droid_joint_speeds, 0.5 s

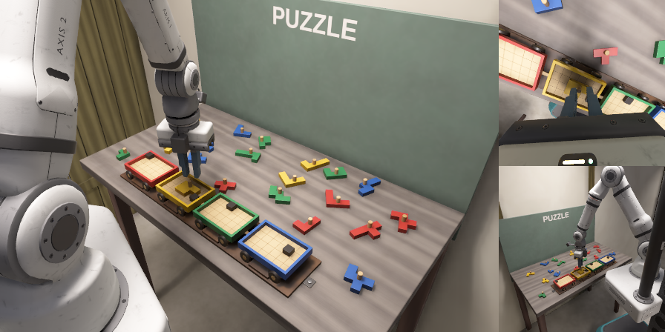R joints -40 28 129 0 23 -4, 366 258 86, 0 0 -100, 70 -72 0, 16. Torso joints 434. Base. Camera 115 -399 589, 43 69 -58, 84 -55 -3

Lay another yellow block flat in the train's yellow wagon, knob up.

[0.39, 0.18, -0.47, 0.07, 0.21, -0.55, 0.77, 0.000, 0.000, 0.000, 0.000]
